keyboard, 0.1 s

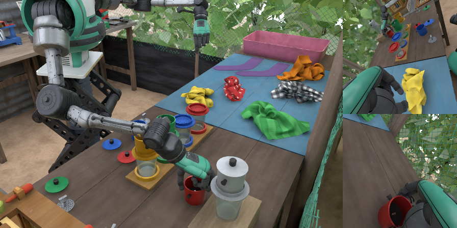R 63 601 612, 0 100 0, 100 0 1, 59, tips 15 8 125, 24 82 125, 7 83 125, -10 40 66, -21 39 59. L 117 429 1338, 0 100 0, 6 0 100, 5, tips 15 -32 124, 15 -61 125, 6 -44 74, -10 -40 66, -21 -39 60. Base. Camera 649, -1 51 86, 100 1 0

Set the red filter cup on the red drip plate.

R> d1 r4 w1 x17 thumb 1 2 -1
